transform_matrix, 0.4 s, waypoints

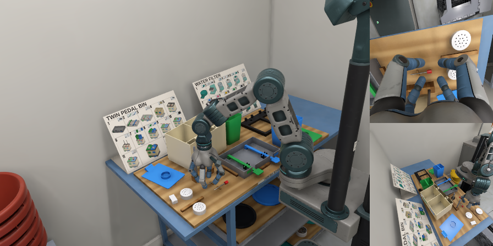R 384 355 87, -2 2 -100, 82 58 0, 49, tips 0 -34 157, 34 0 157, 0 34 157, -34 0 157. Base. Camera -431 1003 926, 72 -50 -48, -61 -79 -10
matrix: -0.579 0.815 -0.018 0.384 0.815 0.579 0.019 0.355 0.026 -0.004 -1.000 0.087; gripper: 0.049; thumb: 0.000 -0.034 0.157; index: 0.034 0.000 0.157; middle: 0.000 0.034 0.157; ring: -0.034 0.000 0.157
base: 0.000 0.000 0.000

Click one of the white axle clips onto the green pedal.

matrix: -0.533 0.846 0.000 0.432 0.846 0.533 0.008 0.466 0.007 0.004 -1.000 0.076
